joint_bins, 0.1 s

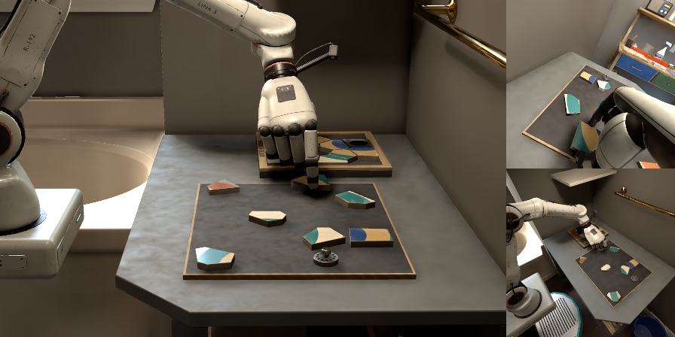R joints -16 22 96 -65 82 106, 659 20 40, 20 0 -98, -2 -100 0, 33, tips 21 28 177, 21 104 178, 9 63 91, -14 59 81, -31 59 73. Torso joints 381. Base. Camera 520 -1418 535, 2 95 -32, 100 -2 0

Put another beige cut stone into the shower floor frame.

125 125 128 128 126 122 35 128 128 128 128 128 128 128 129 127 128 129 127 128 129 128 128 128 128 128
